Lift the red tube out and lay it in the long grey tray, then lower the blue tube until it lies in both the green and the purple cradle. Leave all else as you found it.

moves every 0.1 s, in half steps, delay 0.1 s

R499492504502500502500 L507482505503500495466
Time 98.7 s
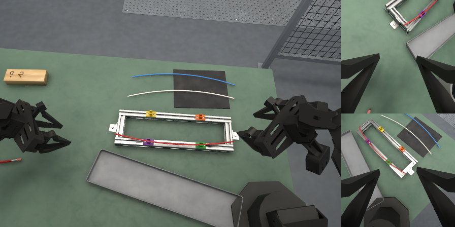C562 R556633311462587533566500575066 L445656311557582507554469422066

L519480505505502495500
L538476506509506492500
L564474505512512490500
L584476504514518489500
L602476503518522487500
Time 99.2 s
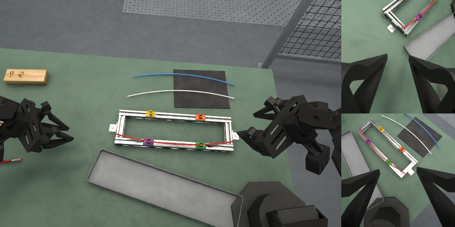C562 R555633311462586533566501575066 L450655312559580507551470419033

L616476502520526486500
L629476504522530486500
L635474505522532486500
L639474504522532486500
L641474504524530486500
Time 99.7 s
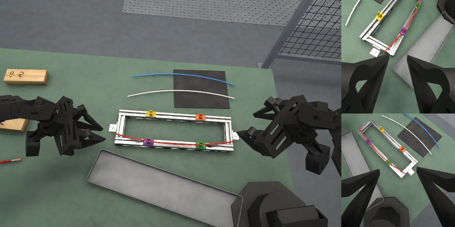C562 R555633311462586533566501575066 L474655312565576504531479407032

L642474502524530486500
L642474502524532486500
L640470502524532486500
L635468503522532486500
L624466501522528486500
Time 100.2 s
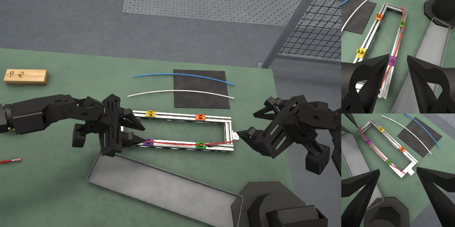C562 R555633311462586533566501575066 L500655313571571500509491401032

L609466497520526486500
L590468494516520487500
L570468494512516490500
L546468496508510490500
L528466499
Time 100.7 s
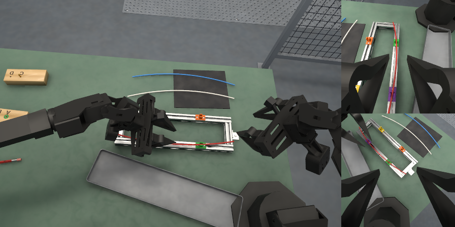C562 R555633311462586533566501575066 L516655312573568496496500400032

L516466499
hold
L508466499503500493490
L508474499
L511488502501500496500
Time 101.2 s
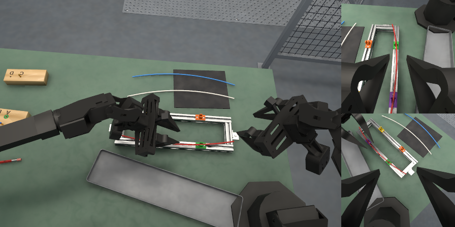C562 R555633311462586533566501575066 L517655312573568496495500400022

L511508502502498500500
L511526502502498502500
L508534501503498504500
L505536495502500502500
L505528495
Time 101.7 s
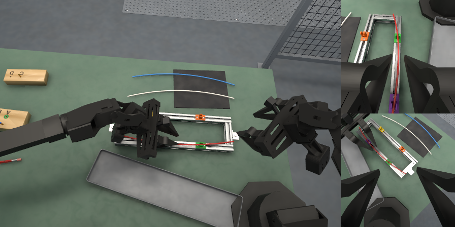C562 R555633311462586533566501575066 L517665313570571497496500400022

L505516495
L505508495
hold
L507486495501502496500
L508480497501502496478
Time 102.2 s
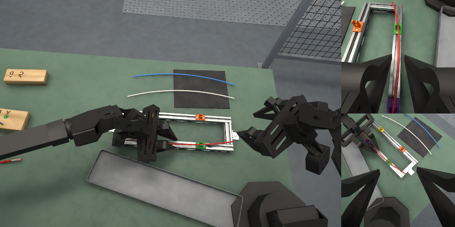C562 R555633311462586533566501575066 L517670313570571497496500400022

hold
L508476497
hold
hold
hold
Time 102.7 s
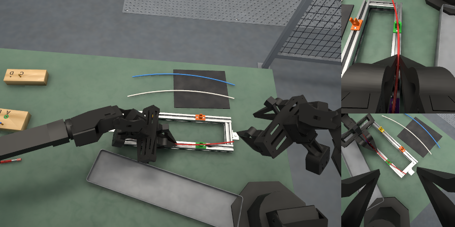C562 R555633311462586533566501575066 L517671313570572497496500400002

hold
L510448498505500491500
L513408504506500489500
L515378504506500487500
L513354504
L513348504
L511354502
L509374503
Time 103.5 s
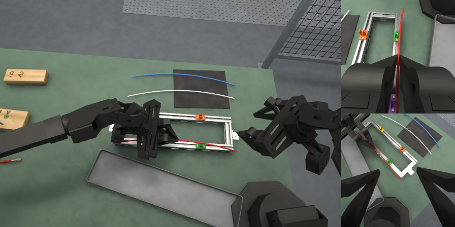C562 R555633311462586533566501575066 L518661313570572497496500400002

hold
L506410501
hold
hold
hold
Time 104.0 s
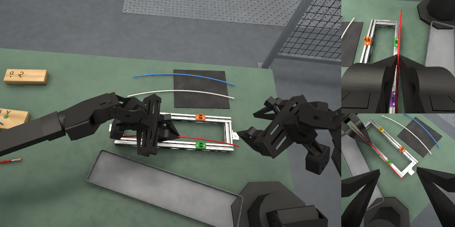C562 R555633311462586533566501575066 L518657313570571497496500400002

hold
hold
hold
hold
hold
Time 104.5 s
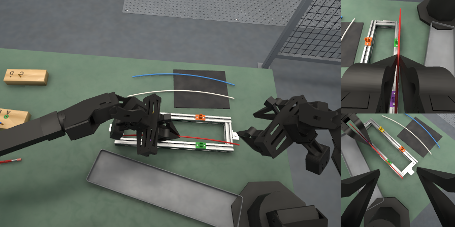C562 R555633311462586533566501575066 L518657313570571497496500400002

hold
hold
L503434481504504489500
L495438458504508489500
L487442427502514489500
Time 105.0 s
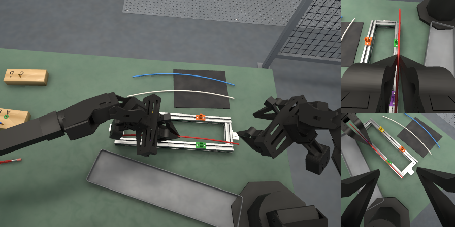C562 R555633311462586533566501575066 L517657312570571497495501400002

L481442400502516489500
L475442379503520491500
L472448371503522491500
L473472381503522491500
L479504404503520491500
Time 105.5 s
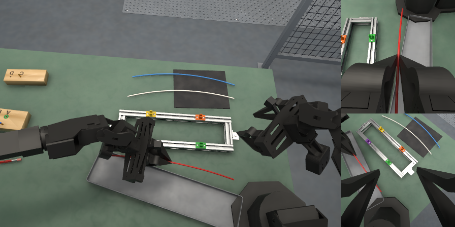C562 R555633311462586533566501575066 L511658291568572487481501402002

L486538444501516494500
L493558481499512496500
L501546504499508496500
L504538511499506496518
L506516513
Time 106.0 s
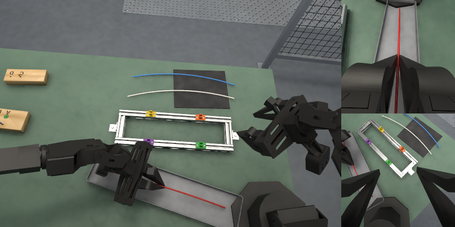C562 R555633311462586533566501575066 L508671283567572480471501404005

L506498509
hold
L505484505499498496500
L505484505
hold
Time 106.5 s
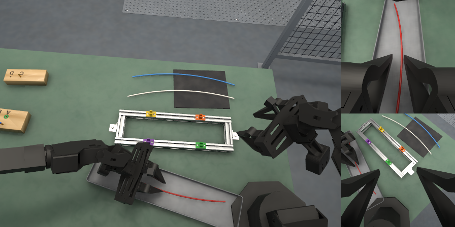C562 R555633311462586533566501575066 L508673284567571479470501405020

hold
hold
hold
R494492521506498501462 L510442508503498491500
R486494539509494505500 L512406510502498489500
R474500559509488507500 L506382511
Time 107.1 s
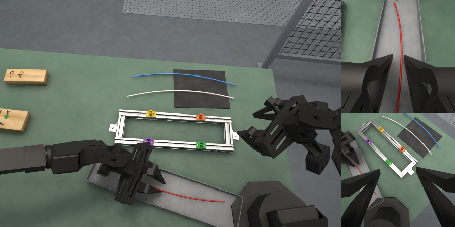C562 R555633312462586533566500575055 L508674284566572479470500405020

R465506577510482508500 L498358513
R458512595510478510500 L481348518503500483500
R452518608510474512500 L459352523501500482500
R449524614509472515500 L436364529499498482500
R447526619509472515500 L423374534499498480500
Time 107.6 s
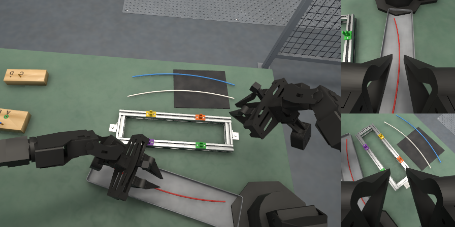C562 R549637325454584530555500584028 L505659284568570479470500405020

R446526621509472515500 L422386530499498480500
R444526621509472515500 L427398525499498482500
R442526622509470515500 L440412516
R440526620509470515500 L453424512500498488500
R438526620509470515500 L471438507
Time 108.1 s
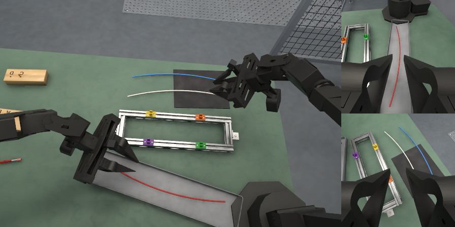C562 R538646349440578520533501594028 L489644290573564478470501404020

R440524620509470517500
R441522618509470517500
R444522611509470515500
R450522598508472513500 L498460502
R455522581508476511500
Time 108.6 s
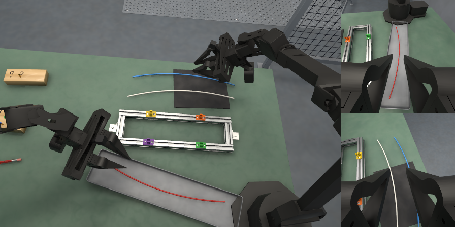C562 R528654371431571509513500599028 L487642290574564478471500404020

R471522558508482511500
R486520539508488509500
R494508523
R499496518
R503486516507500503500
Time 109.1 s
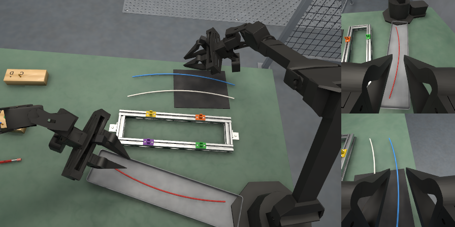C562 R524662379427568502502499600028 L487642290574564477471500404020

hold
R500484512506500501492
R497500507504498499500
R496520499503496495500
R495540495504494489500
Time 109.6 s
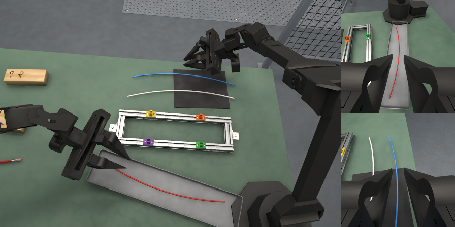C562 R524663379427568502502499600020 L487642290574564477471500404020

R493552493504494487500
R490554492502496489500
R493548495
R496536499
R496524503
